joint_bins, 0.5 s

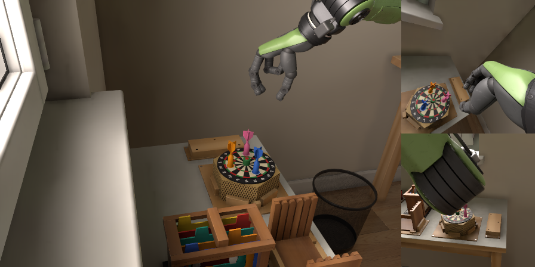R joints -24 40 132 -89 77, 337 -350 968, 5 2 -100, 60 -80 1, 30, tips 15 24 124, 24 69 125, 6 69 125, -10 40 66. Torso joints 844. Base. Camera 686 269 1295, -26 -81 -53, -95 30 2

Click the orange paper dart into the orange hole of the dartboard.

done
